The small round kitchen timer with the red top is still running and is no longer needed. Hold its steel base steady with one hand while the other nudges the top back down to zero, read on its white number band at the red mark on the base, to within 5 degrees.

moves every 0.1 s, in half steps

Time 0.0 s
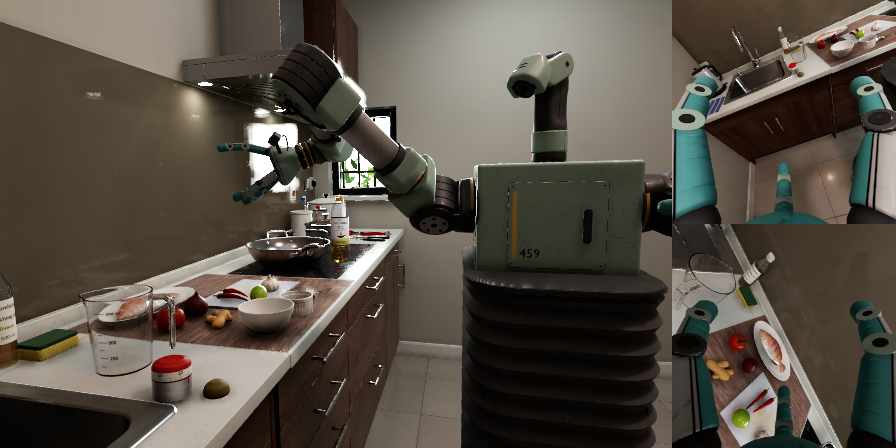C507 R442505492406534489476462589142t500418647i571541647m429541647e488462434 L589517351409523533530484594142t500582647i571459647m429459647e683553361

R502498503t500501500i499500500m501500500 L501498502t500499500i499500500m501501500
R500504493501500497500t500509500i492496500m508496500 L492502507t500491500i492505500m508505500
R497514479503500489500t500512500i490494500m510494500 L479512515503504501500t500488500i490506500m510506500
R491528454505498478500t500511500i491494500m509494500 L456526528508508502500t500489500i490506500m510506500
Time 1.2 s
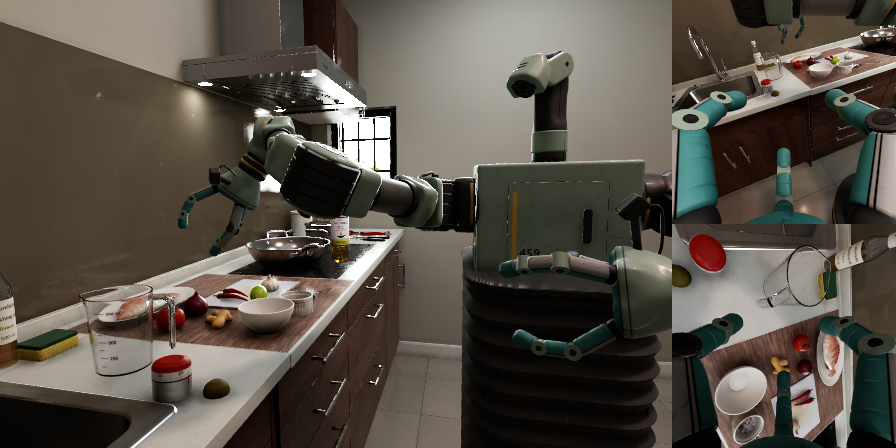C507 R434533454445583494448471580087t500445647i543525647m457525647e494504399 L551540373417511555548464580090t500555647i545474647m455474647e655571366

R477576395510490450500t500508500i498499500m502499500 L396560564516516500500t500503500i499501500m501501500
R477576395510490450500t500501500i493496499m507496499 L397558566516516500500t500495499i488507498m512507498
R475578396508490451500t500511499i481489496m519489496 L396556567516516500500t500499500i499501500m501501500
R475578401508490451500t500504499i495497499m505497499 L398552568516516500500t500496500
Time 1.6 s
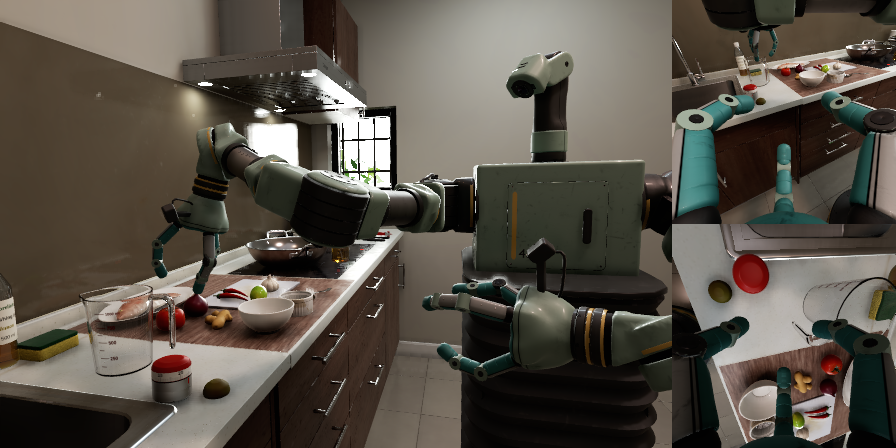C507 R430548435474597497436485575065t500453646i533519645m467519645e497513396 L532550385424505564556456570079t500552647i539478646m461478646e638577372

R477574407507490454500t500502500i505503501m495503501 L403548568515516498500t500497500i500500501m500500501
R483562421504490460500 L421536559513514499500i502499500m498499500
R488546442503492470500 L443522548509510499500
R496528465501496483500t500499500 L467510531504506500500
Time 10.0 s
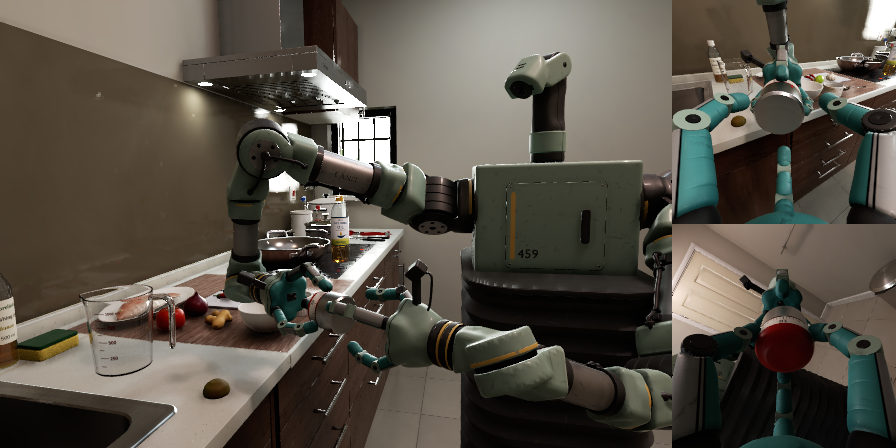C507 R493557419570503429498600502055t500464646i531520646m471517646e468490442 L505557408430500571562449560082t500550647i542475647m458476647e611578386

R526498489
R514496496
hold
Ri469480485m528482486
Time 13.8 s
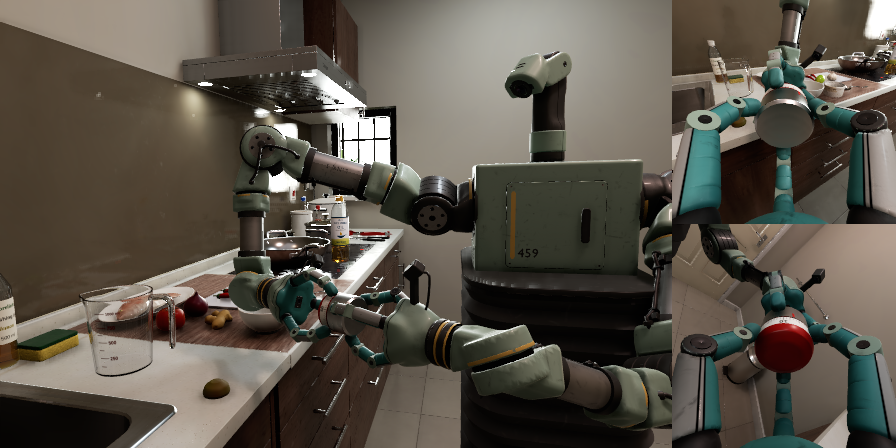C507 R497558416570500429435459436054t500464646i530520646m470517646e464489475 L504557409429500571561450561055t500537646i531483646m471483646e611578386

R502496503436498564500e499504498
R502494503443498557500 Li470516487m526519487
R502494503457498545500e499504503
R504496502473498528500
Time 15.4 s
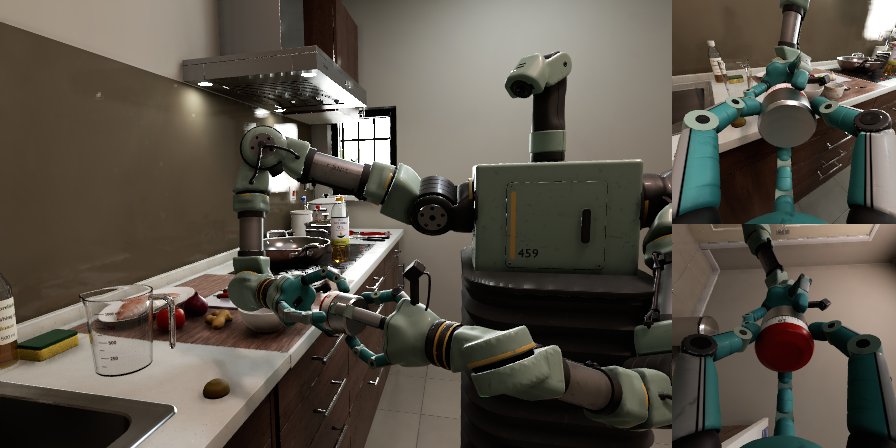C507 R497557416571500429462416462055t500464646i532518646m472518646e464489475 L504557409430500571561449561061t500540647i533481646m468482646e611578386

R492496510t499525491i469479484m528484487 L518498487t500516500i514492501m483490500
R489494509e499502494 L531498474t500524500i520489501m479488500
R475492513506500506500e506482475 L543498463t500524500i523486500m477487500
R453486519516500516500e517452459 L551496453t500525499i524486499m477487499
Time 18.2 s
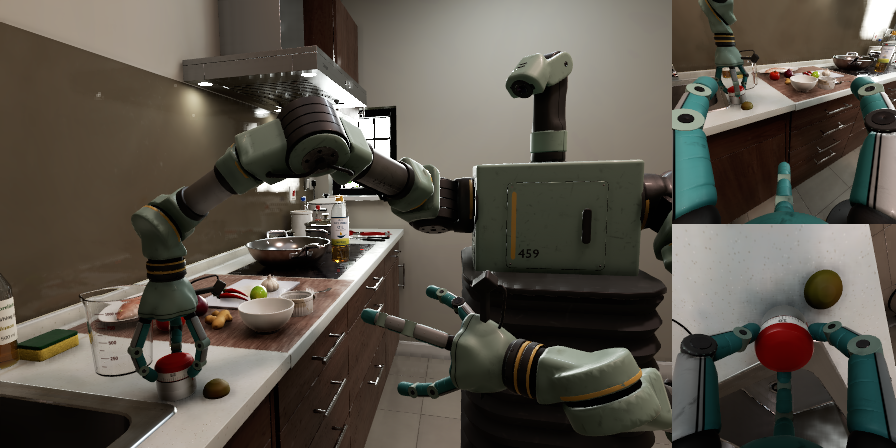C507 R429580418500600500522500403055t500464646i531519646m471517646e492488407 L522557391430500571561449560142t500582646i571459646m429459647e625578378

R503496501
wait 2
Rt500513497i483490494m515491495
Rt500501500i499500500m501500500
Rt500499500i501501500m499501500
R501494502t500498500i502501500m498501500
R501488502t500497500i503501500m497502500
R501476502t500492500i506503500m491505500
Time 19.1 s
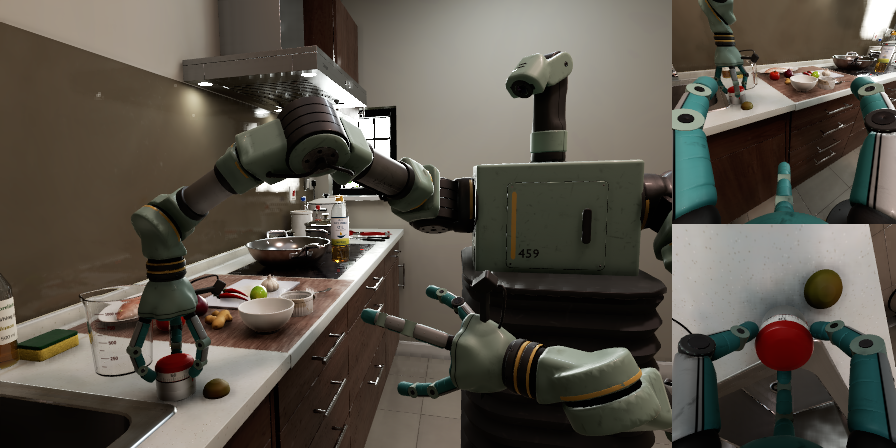C507 R429579418500600500522500403060t500461647i534520647m469518647e492488407 L522557391430500571561449561142t500582646i571459646m429459647e625578378

R504456502499500503500t500484500i515508500m484509500
R505436501497500507500t500478500i519511500m479512500
R509416504491500517500t500475500i523513500m476513500
R515402505487500529500t500473500i523513500m476514500e559416504
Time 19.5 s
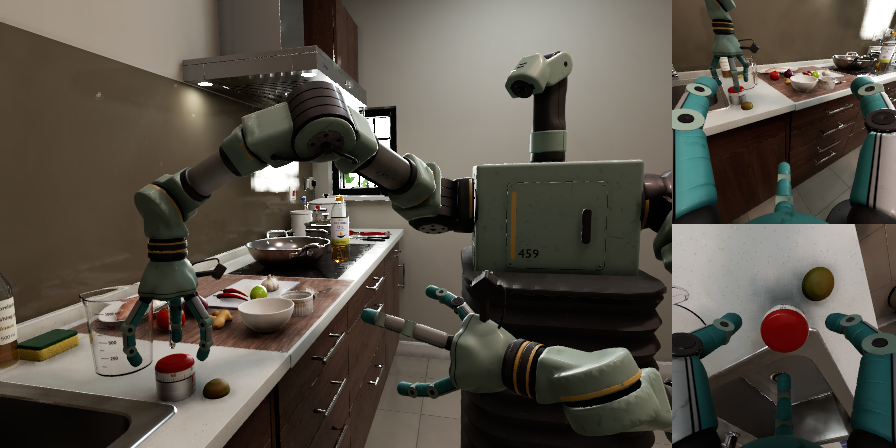C507 R429570418496600498523499403105t500439647i552531647m449530647e495481407 L522557391430500571561449561142t500582646i571459646m429459647e625578378

R525398511483500541500t500479500i519511499m480511499
R537402515480500549500t500489500i511506499m488507499
R551416523478500553500t500496499
R562432526479500550500
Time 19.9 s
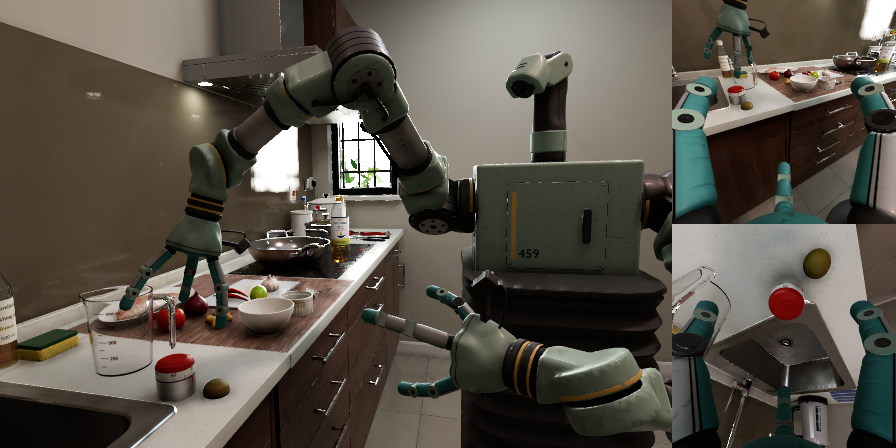C507 R434552419468594486524493403142t500419647i571541646m429541647e511462410 L522557391430500571562449560142t500582646i571459646m429459647e625578378

R562452530483502541500
R553464526487502533500
R534478517492502521500e535482504
hold
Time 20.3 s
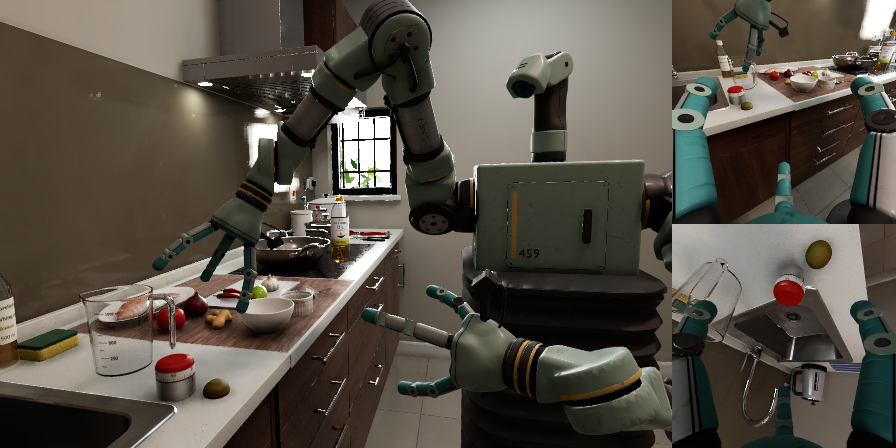C507 R443545424448582478525490404142t500418646i571541646m429541647e523451415 L522557391430500571562449560142t500582646i571459646m429459647e624577378

hold
hold
R502496503
hold
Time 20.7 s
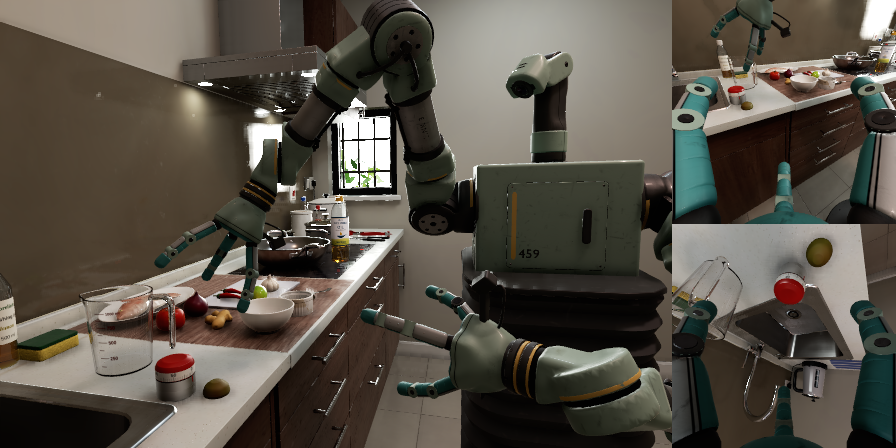C507 R443545424447582477525489404142t500418646i571541646m429541647e523451415 L522557391430500571561449560142t500582646i571459646m429459647e624578378

R504496502
hold
hold
hold
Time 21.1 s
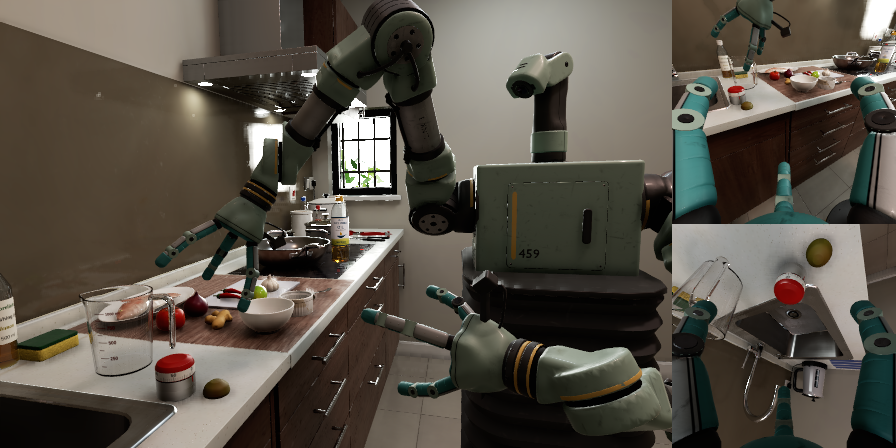C507 R443545424447582477525489404142t500418646i571541646m429541647e524451415 L522557391430500571561449561142t500582646i571459646m429459647e624578378

hold
hold
hold
hold
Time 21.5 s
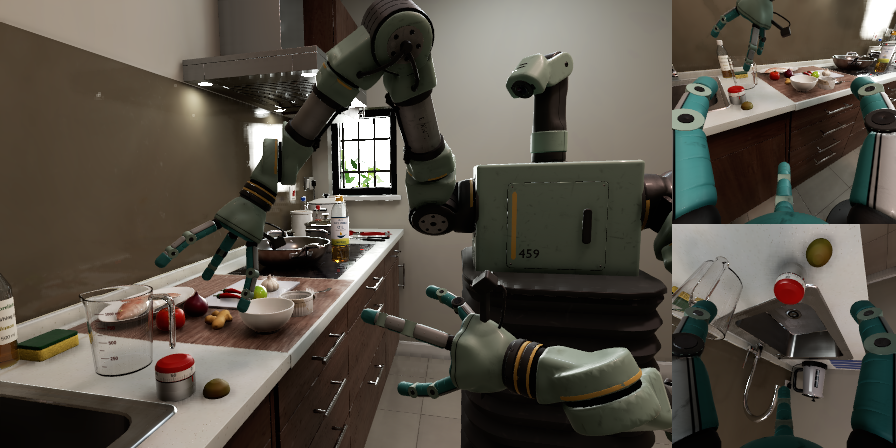C507 R443545424447582477525489404142t500418646i571541646m429541647e524451415 L522557391430500571561449561142t500582646i571459646m429459647e624578378

done
